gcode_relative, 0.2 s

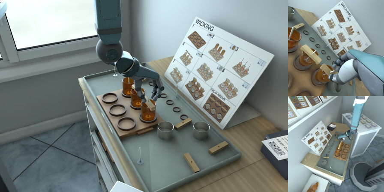R 534 96 117, 8 -10 -99, 94 33 4, 21, tips 15 29 124, 21 65 126, 4 64 125. Camera 426 -598 627, 11 81 -58, 99 -13 0

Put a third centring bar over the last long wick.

G91 G1 X12.6 Y-11.4 Z17.9 A1.0 B-0.1 C-2.5 S46.2
M100 (thumb) 0.6 -12.3 0.0
M100 (index) 0.0 12.7 0.0
M100 (middle) 0.0 13.8 0.1
